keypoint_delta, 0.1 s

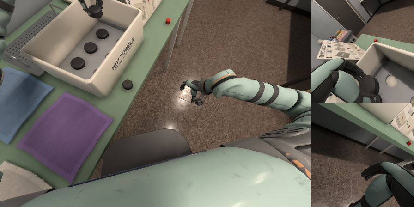R 184 487 209, 4 98 -19, -46 19 87, 73, tips 12 -3 104, 18 82 105, 3 82 106. L -200 273 440, -1 100 0, -52 0 -85, 38, tips 14 -12 105, 18 -63 105, 4 -62 105. Base. Camera 1237, 5 95 31, 100 -5 0

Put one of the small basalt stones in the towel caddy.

R500500500502499496498501504t500500500i500501500m500500500 L536510519503500516495499487t501485498i499509498m499505499 B500500500
